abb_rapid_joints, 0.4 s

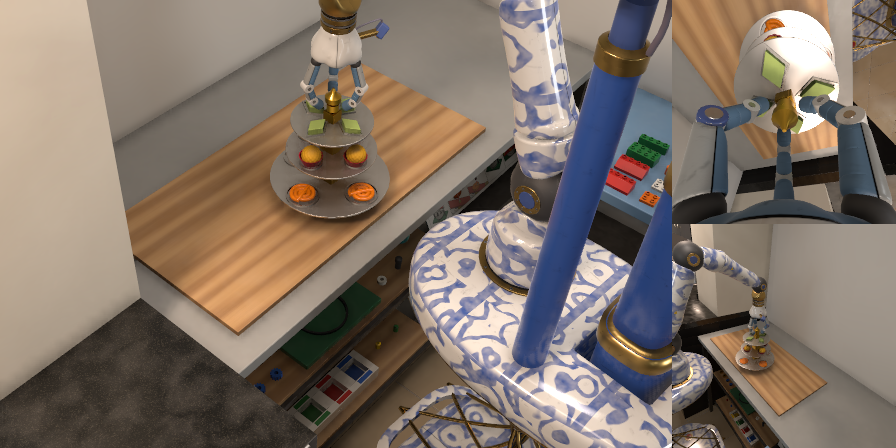R joints 0 15 6 104 -2 59 -130, 489 40 231, 3 1 -100, -73 69 -2, 39, tips 0 -28 146, 24 14 147, -24 14 147. Torso joints 530. Base. Camera -419 944 1188, 50 -51 -71, -69 -72 4
MoveAbsJ [0.0,15.0,6.1,103.9,-1.6,59.5,-130.0], vmax, fine, tool0;
g_MoveTo 39.0;
Set_thumb [0.0,-27.7,146.1];
Set_index [23.8,13.8,146.6];
Set_middle [-23.6,13.5,146.7];
Set_torso [530.0];
Set_base [0.0,0.0,0.0];

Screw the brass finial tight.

MoveAbsJ [3.6,15.1,9.7,103.9,-1.5,59.5,-153.5], vmax, fine, tool0;
Set_thumb [0.0,-27.8,146.1];
Set_index [23.9,13.8,146.6];
Set_middle [-23.0,13.0,146.7];
Set_base [-0.2,0.0,0.0];
